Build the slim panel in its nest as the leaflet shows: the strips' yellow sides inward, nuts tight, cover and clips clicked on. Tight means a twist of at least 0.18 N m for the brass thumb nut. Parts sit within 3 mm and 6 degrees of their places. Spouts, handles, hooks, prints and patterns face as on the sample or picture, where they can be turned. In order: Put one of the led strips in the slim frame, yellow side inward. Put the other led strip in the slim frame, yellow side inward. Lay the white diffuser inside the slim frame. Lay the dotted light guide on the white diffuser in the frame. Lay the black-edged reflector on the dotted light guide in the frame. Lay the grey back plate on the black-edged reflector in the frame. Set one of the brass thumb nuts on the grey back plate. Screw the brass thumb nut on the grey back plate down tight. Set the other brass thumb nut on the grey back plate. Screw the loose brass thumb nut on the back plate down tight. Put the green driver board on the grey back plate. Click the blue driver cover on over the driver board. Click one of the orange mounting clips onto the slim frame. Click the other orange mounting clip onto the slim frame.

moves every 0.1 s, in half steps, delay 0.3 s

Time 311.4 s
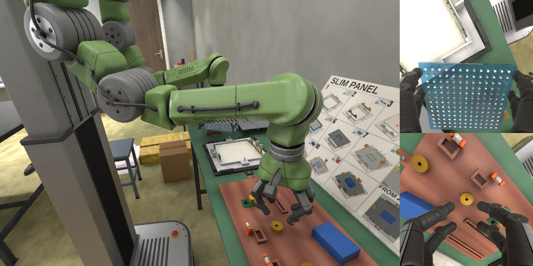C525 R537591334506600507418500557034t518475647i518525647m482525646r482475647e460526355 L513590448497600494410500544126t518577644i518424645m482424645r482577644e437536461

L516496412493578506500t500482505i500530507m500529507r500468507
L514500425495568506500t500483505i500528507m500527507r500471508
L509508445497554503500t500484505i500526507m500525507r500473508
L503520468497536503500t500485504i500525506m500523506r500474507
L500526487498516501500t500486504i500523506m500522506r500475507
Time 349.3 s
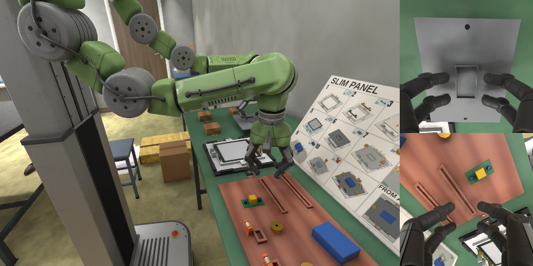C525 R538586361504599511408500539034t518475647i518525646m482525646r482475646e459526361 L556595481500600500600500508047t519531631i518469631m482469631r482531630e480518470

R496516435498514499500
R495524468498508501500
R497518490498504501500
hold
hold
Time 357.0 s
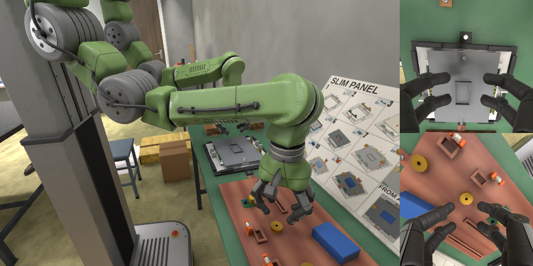C525 R537591334506599509418500557034t518475647i518525646m482525646r482475646e460526355 L525588436501600499598499519045t519530630i518470630m482470630r482530630e451530456

L493480627
L493480621
L493480610
L494484587
L494490558502500501500
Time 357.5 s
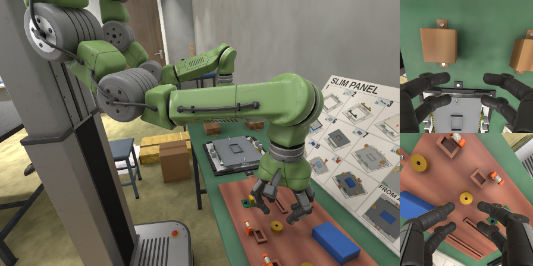C525 R537591334506599508418500557034t518475647i518525646m482525646r482475646e460526355 L524583469501600499598499519045t519530630i518470630m482470630r482530630e447531463

L498494530
hold
L498500501
hold
hold
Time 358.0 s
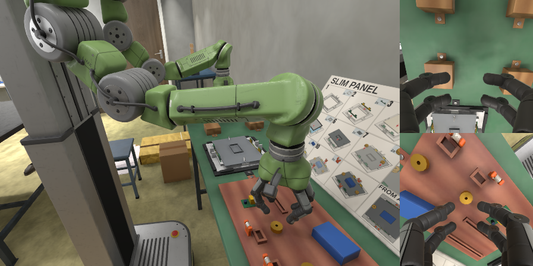C525 R537591335506599508418500557034t518475647i518525646m482525646r482475646e460526355 L523580485500600499598500519045t519530630i518470630m482470630r482530630e449529467

hold
R498518501
R498536501
R496542501
R498536501499502498500
R498522501
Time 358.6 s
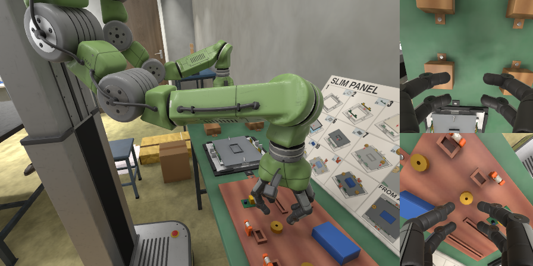C525 R537592334506599508418500557034t518475647i518525646m482525646r482475646e460526355 L523580485500600500598500519045t519530630i518470630m482470630r482530630e449529467

hold
hold
hold
Rt500505500i500496500m500496500r500505500
R498500501500498500500
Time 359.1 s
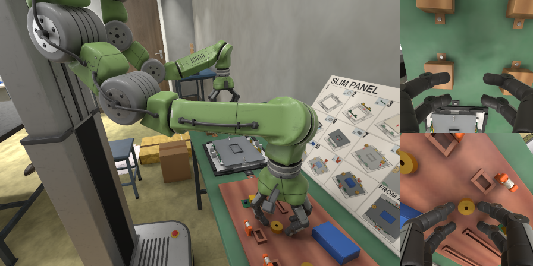C525 R537600334506599508419500558034t518475647i518525646m482525646r482475646e461527355 L523580485500600500598500519045t519530630i518470630m482470630r482530630e449529467

Rt500505500m500496500
Rt500504500i500496500m500496500r500505500
Ri500496500m500496500
Rt500501500i500496500m500496500
Rt500511496i500486495m500486495r500514495
Rt500521490i500472487m500474487r500527487
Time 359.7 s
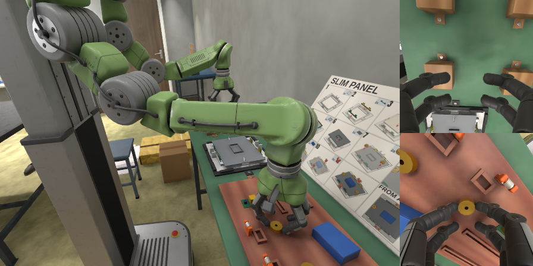C525 R537600335506599508418500557024t518481647i518521646m482521646r482480646e461527355 L523580485500600500598500519045t519530630i518470630m482470630r482530630e449529467

Rt500522490i500471486m500474487r500526486
R498494501t500519492i500474489m500487494r500513494
R498480501t500515494i500479491m500492497r500508497
R498464501t500513496i500482494m500496499r500505499
R499460502500492500500t500511497i500485495m500498500r500502500
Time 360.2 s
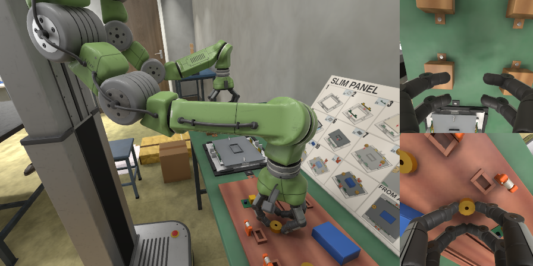C525 R537600335506599508418500557019t518483646i518519646m482506641r482495641e461527355 L523580485500600500598500519045t519530630i518470630m482470630r482530630e449529467

R496464509500478500500t500509497i500488496m500501501r500500501
R495472524500460500500t500507498i500490497m500503502r500497501
R492478538500444500500t500505498i500493498m500505502r500496501
R490486551500430500500t500504499i500494499m500506502r500494502
R490492559500424500500t500504499i500495499r500495502
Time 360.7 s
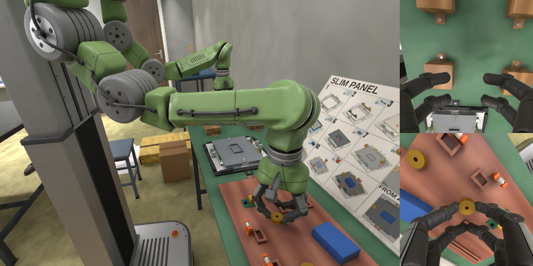C525 R536593335506599509414501551020t518483647i518519646m482507643r482494643e460526355 L523580485500600500598500519045t519530630i518470630m482470630r482530630e449529467

R489496564501422502500t500503499i500496499m500504501r500495501
R489496564501422502500i500496499m500503501
R489496562500422500500t500502499i500497499m500503501r500497501
R487496562502420499500
R488494560502422499500m500502500
